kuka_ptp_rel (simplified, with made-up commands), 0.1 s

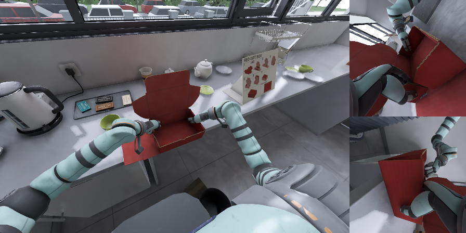R joints 7 35 15 110 102 -90 -70, 459 -328 888, 65 1 -76, 2 100 4, 5, tips 12 30 104, 18 46 105, 4 48 104. L joints 56 20 -55 99 55 -64 17, 467 -107 898, 32 -12 -94, -25 95 -21, 18, tips 13 -25 104, 18 -55 105, 4 -56 104. Torso joints 255. Base. Head -25 42. Camera 126 -37 1380, 59 -31 -74, -42 -91 5

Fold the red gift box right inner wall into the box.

R: PTP_REL {A1 -0.06, A2 -0.27, A3 -0.08, A4 -0.36, A5 -0.20, A6 0.16, A7 -0.53}
R: GRIP(0.0)
R: SET_index({index_x -0.6, index_y 1.3, index_z 0.3})
R: SET_middle({middle_x -0.1, middle_y 1.1, middle_z 1.3})
L: PTP_REL {A1 0.23, A2 0.16, A3 -0.02, A4 -0.12, A5 0.57, A6 0.23, A7 -0.58}
L: GRIP(25.5)
L: SET_thumb({thumb_x -0.5, thumb_y 1.9, thumb_z 0.0})
L: SET_index({index_x 0.0, index_y -2.2, index_z -0.1})
L: SET_middle({middle_x 0.2, middle_y -1.8, middle_z -0.1})
